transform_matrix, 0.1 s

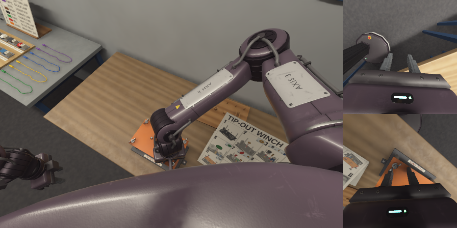R 268 -27 972, 0 1 -100, 0 100 1, 38. L 287 418 960, 0 0 -100, 95 32 0, 41. Base. Head -10 60. Camera 120 -8 1614, 49 -9 -87, -17 -98 0
right matrix: -1.000 0.001 -0.003 0.268 0.001 1.000 0.006 -0.027 0.003 0.006 -1.000 0.972; gripper: 0.038
left matrix: -0.318 0.948 0.001 0.287 0.948 0.318 -0.005 0.418 -0.005 0.000 -1.000 0.960; gripper: 0.041
base: 0.000 0.000 0.000
head: -0.174 1.047

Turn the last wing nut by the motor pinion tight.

right matrix: -0.999 -0.042 -0.004 0.244 -0.042 0.999 0.002 -0.032 0.004 0.002 -1.000 0.972
left matrix: -0.318 0.948 0.001 0.287 0.948 0.318 -0.004 0.418 -0.004 0.000 -1.000 0.960
